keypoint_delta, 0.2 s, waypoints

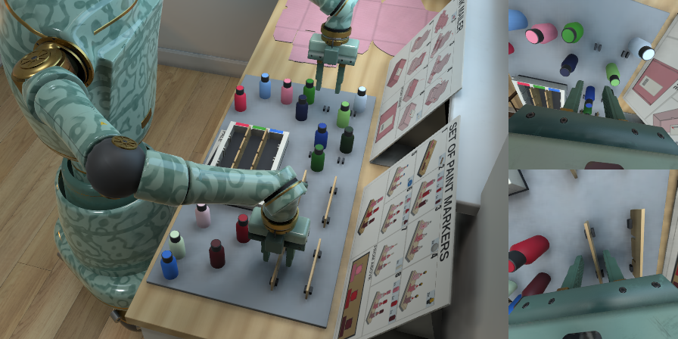R 40 950 634, 0 100 0, 96 0 -28, 36. L 173 861 1068, -5 98 -20, 96 0 -27, 36. Base. Camera 983, -1 74 68, 100 1 0

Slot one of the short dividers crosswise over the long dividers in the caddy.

R501500500534499490464499510 L500500500 B500500500
